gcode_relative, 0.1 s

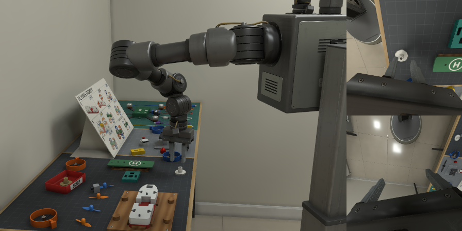R 369 -116 475, 0 0 -100, 0 100 0, 110. L 340 380 62, 0 1 -100, 59 81 1, 34. Camera -937 757 619, 92 -26 -28, -27 -96 0

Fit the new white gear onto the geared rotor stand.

T2 G91 G1 X-0.9 Y-4.7 Z-6.2 A0.0 B0.0 C6.5 S33.8
